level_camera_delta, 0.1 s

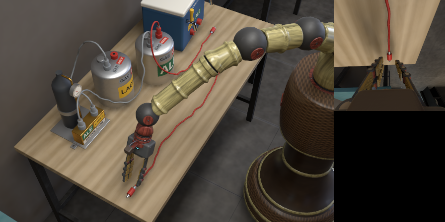R -142 1381 825, -22 90 -36, 86 1 -52, 39. Base. Camera 1460, -1 77 64, 100 1 0

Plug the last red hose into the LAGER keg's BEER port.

R499503500
